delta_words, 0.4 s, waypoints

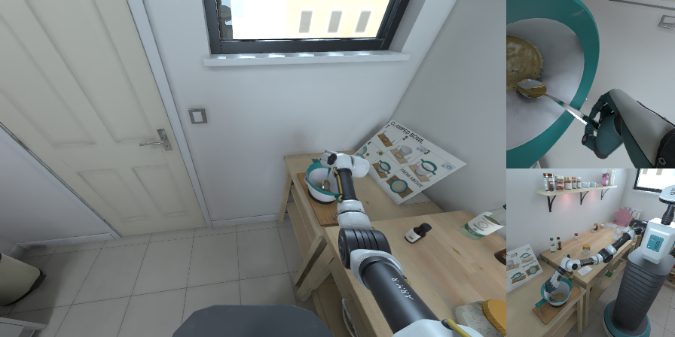R 391 532 658, 53 45 71, -84 19 51, 4, tips 17 33 107, 18 59 108, 7 44 65, -10 42 57, -22 41 52. Base. Head 0 41. Camera 719, 0 66 75, 100 0 0

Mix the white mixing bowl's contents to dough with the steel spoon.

R right 18 down 1 near 47 tipnear 2 close 4t499503497i501494497m500500500r500499500l500500500 B500500500
